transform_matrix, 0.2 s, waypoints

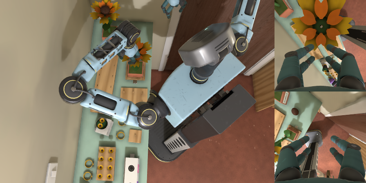R 410 -229 329, 1 0 -100, -14 -99 0, 53, tips 19 -35 131, 19 35 131, -19 35 131, -19 -35 131. L 359 98 306, 4 3 -100, -95 -30 -4, 30, tips 19 23 131, 19 -23 131, -19 -23 131, -19 23 131. Base. Camera -39 364 1284, 23 -19 -95, -63 -78 0
right matrix: 0.990 -0.139 0.006 0.410 -0.139 -0.990 -0.002 -0.229 0.006 0.001 -1.000 0.329; gripper: 0.053; thumb: 0.019 -0.035 0.131; index: 0.019 0.035 0.131; middle: -0.019 0.035 0.131; ring: -0.019 -0.035 0.131
left matrix: 0.304 -0.952 0.035 0.359 -0.952 -0.303 0.029 0.098 -0.017 -0.042 -0.999 0.306; gripper: 0.030; thumb: 0.019 0.023 0.131; index: 0.019 -0.023 0.131; middle: -0.019 -0.023 0.131; ring: -0.019 0.023 0.131
base: 0.000 0.000 0.000

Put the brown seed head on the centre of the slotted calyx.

right matrix: 0.877 -0.481 -0.002 0.432 -0.481 -0.877 0.004 -0.199 -0.003 -0.003 -1.000 0.288; gripper: 0.054
left matrix: 0.304 -0.952 0.028 0.359 -0.952 -0.304 0.023 0.134 -0.014 -0.033 -0.999 0.354; middle: -0.019 -0.022 0.131
